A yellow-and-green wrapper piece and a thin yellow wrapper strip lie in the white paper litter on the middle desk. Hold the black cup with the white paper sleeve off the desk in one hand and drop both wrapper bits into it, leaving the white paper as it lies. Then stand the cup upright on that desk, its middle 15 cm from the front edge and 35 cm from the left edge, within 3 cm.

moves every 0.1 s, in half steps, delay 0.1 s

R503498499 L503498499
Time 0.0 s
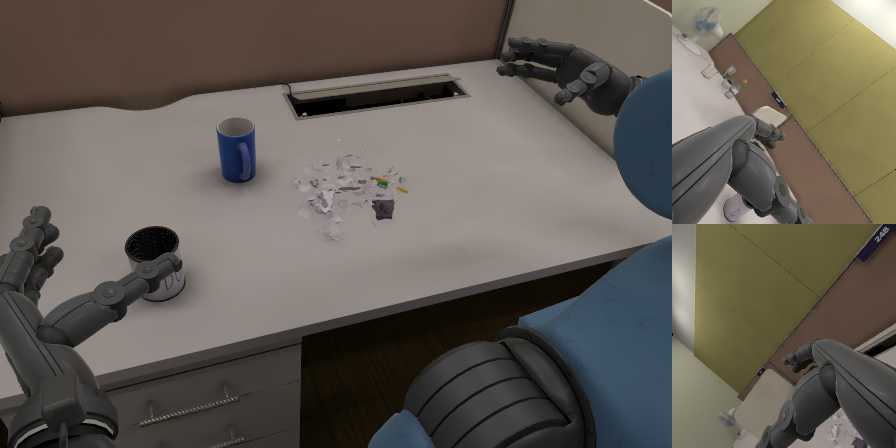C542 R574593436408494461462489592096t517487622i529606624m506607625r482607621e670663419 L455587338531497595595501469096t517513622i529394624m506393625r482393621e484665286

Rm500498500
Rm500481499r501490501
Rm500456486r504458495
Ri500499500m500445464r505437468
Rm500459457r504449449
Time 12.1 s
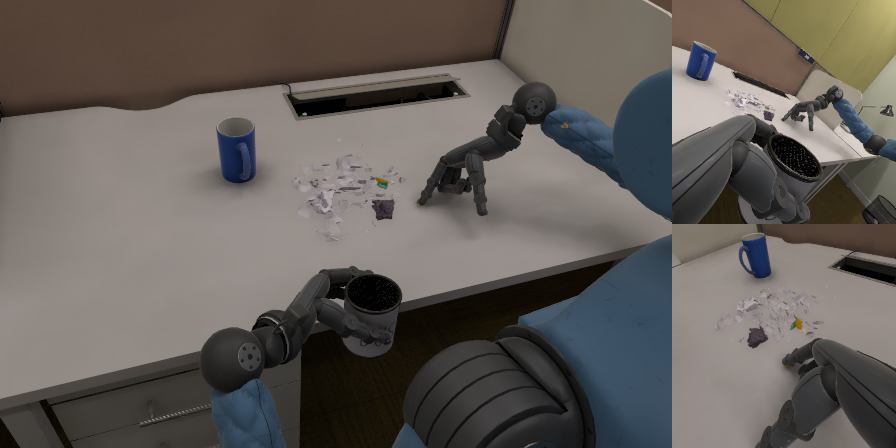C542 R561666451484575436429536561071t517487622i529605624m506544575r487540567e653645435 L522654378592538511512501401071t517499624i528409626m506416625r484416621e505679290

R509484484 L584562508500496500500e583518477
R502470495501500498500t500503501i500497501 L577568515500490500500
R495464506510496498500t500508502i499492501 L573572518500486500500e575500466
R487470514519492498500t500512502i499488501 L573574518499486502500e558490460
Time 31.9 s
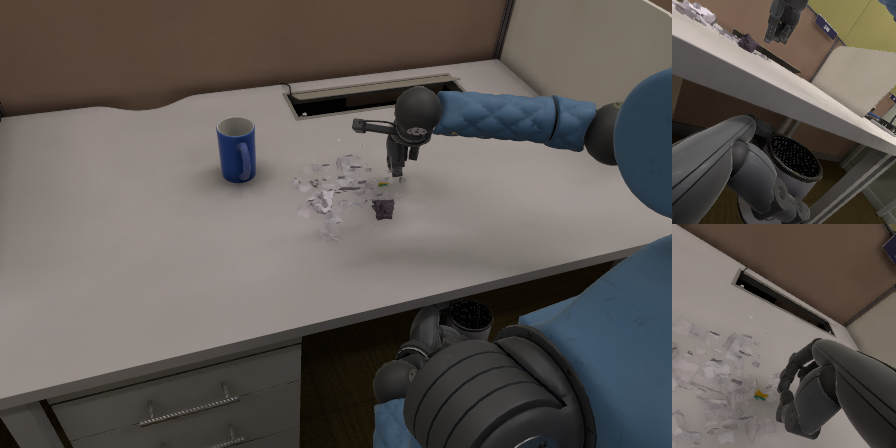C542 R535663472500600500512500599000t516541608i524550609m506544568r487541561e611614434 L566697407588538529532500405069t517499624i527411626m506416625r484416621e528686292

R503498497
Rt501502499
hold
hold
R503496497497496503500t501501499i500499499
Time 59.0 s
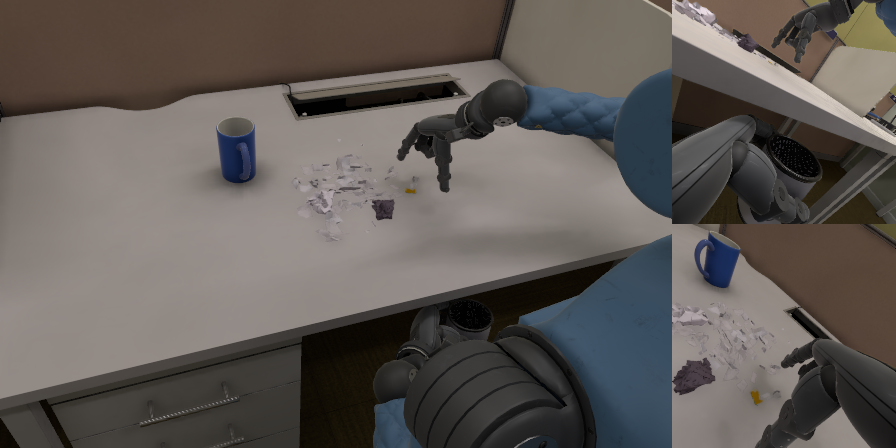C542 R549661471492600499444496583065t517490623i528598625m506544575r487540567e645620443 L566697407588538529532500405069t517499624i527412626m506416624r484416621e528686292

R495504496494490499500t500511500i499490494
R495506496492486498500t500509495i499489487
R494510495489484499500t500512487i499489486
R492512494489482499500t500512485i499490490
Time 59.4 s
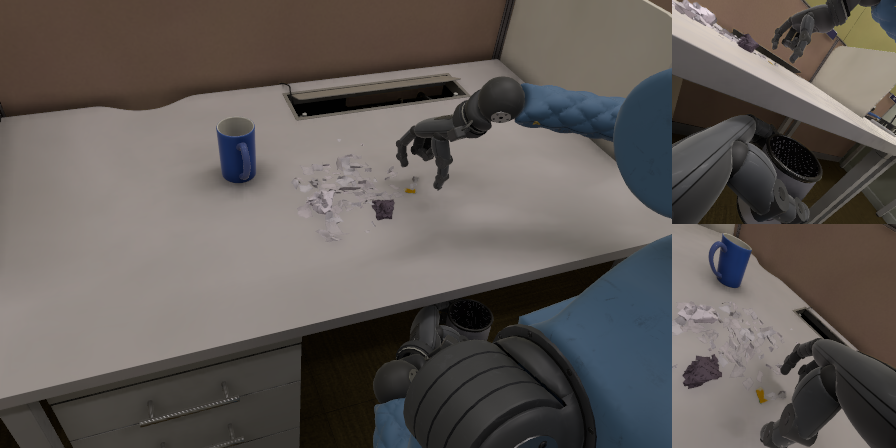C542 R548662470493600493437501578041t517505621i527581616m506544575r487540567e645620443 L566697407588538529532500405069t517499624i527412626m506416624r484416621e528686292

R492512494489480499500t500510489i499490496
R492512494487480499500t500510495i499490499
R494512495487482499500t500510498i499489500
R494510495489484499500t500511499i499495500
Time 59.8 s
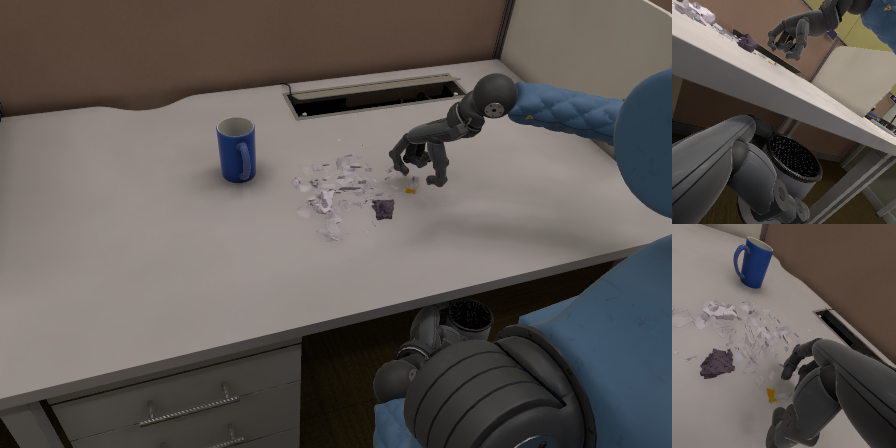C542 R546666469496598483426509567020t517520608i526568609m506544575r487540567e643622443 L566697407588538529532500405069t517499624i527412626m506416624r484416621e528686292

R494508495492486498500t500508500i499495500
R495504496494488499500i500499500
R499502497496492500500t501495500i500496499m500500499r500500499
Rt500497500i500499500m500501500r500500501
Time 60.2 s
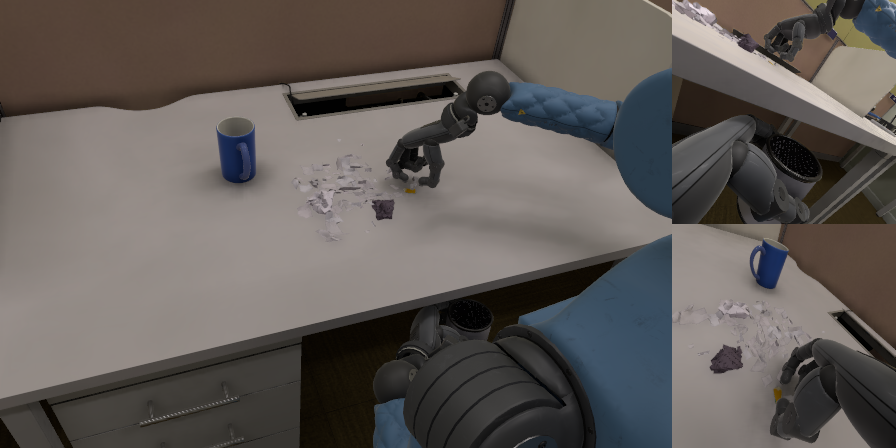C542 R545668468499597477420513558008t517529608i525563609m506544575r487540567e640623442 L566697407588538529532500405069t517499624i527412626m506416624r484416621e528686292

R499498497t500502500m500501500r500500501
R499498497500500500500m500500501
Rt500505499i500497500
Rt500504499
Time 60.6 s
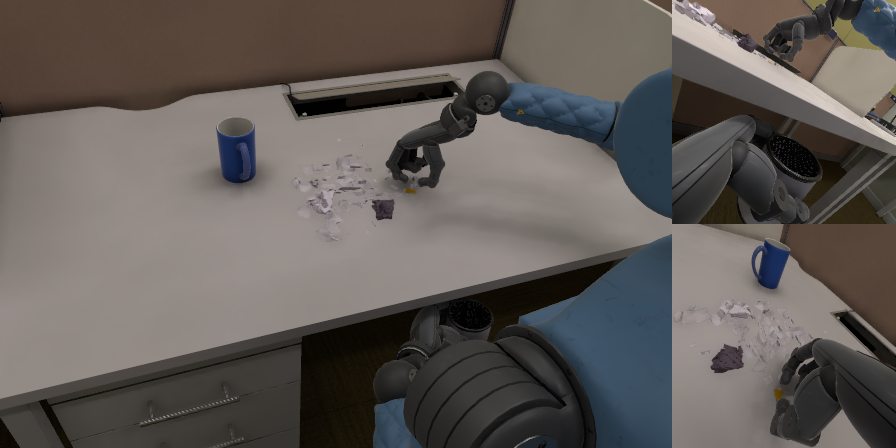C542 R544668468499597476419513557008t517529608i525562609m506544575r487540567e639623442 L566697407588538529532500405069t517499624i527412626m506416624r484416621e528686292

Rt500503500
Rt500502500
Rt500501500m500500499
Rt500501499i500497499r500500499
Rt500501500i500499500
Rt500501500i500499500
R501502498i500501501
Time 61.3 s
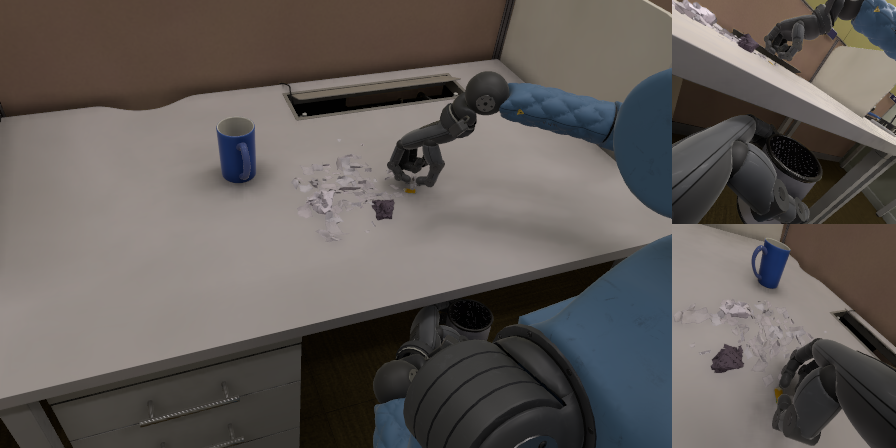C542 R544668468499597476419513558001t517533607i525557608m506544575r487540566e639623442 L566697407588538529532500405069t517499624i527412626m506416624r484416621e528686292

R501508498t500501500 Li501500500r499501500
R501514498i500501500
R501516498
R502516496
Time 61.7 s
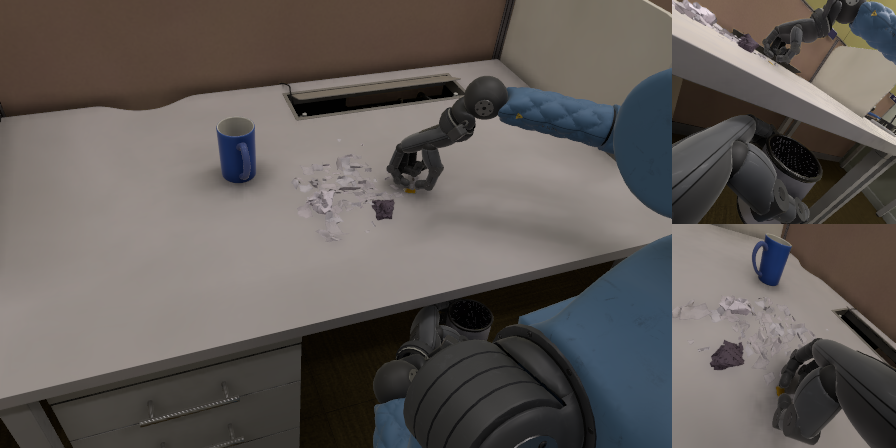C542 R544671468499597476419513558000t517534607i525558609m506544575r487540566e639624442 L566697407588538529532500405069t517499624i527412626m506416624r484416621e528686292

R502516496
R503510499
R503504499
hold
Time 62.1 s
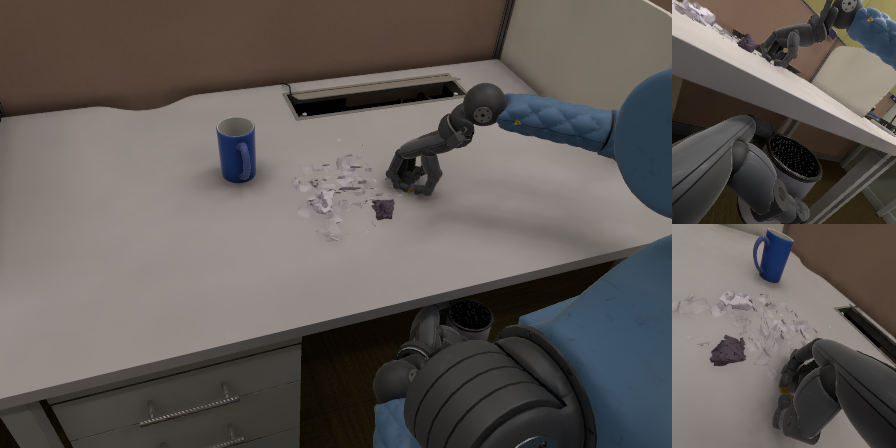C542 R544674468498597476419513558000t517534607i525557608m506544575r487540566e639626442 L566697407588538529532500405069t517499624i527412626m506416624r484416621e528686292

Rt500503500i500498501
Rt500505500i500497501
Ri500497501
Rt500504500i500497501
Ri500497501
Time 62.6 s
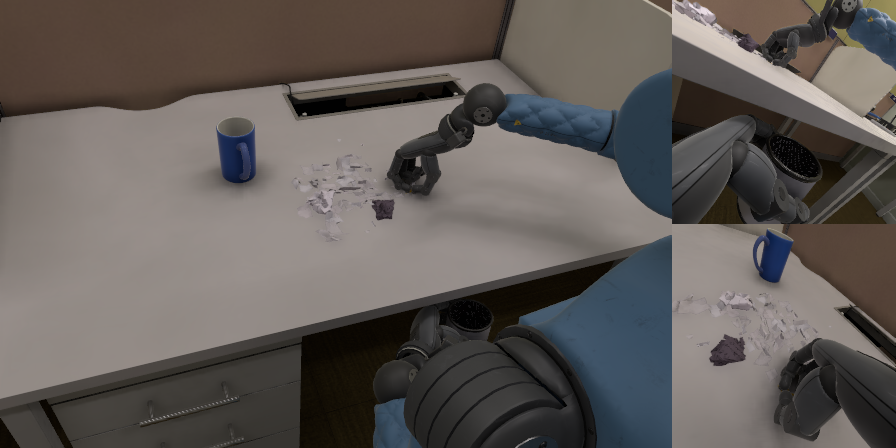C542 R544674468498597476419513558000t518539607i525553608m506544575r487540566e639626441 L566697407588538529532500405069t517499624i527412626m506416624r484416621e528686292

Rt500503501i500497501 Li501500500m500510499r499501500
Rt500503500i500496500 Li501500500r499501500
Rt500504500 Li501500500r499501500
Rt500504500i500496499 Li501501500m500510498r499501500
Li501501500r499501500
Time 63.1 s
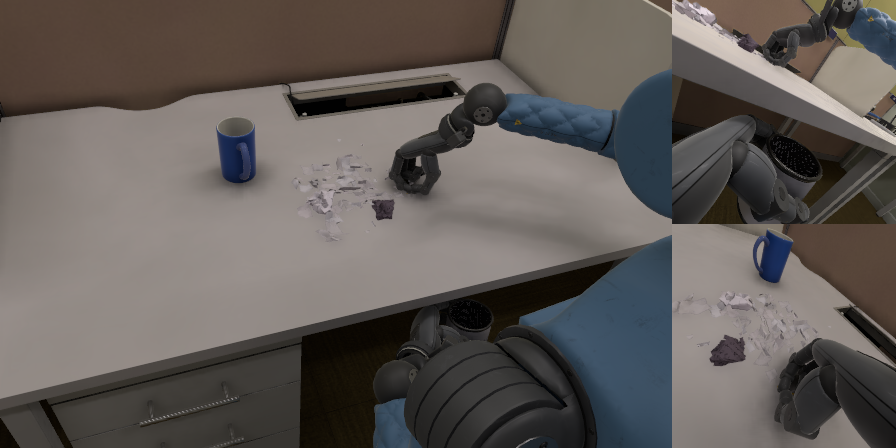C542 R544673468498597476419513558000t517540608i524551609m506544575r487540566e639626442 L566697407588538529532500405069t517499624i527411626m506416625r484416621e528686292

Rt500505500 Li501501500r499501500
Li501500500r499501500
Li501500500r499501500
Rt500505499 Li501500500r499501500
Li501500500r499501500
Li501500500r499501500
Ri500499499 Li501500500r499501500
Rt501502498i500497498
Rt501504497i500495497m500500498r500500498
Rt501507496i499493495m500500497r500500497
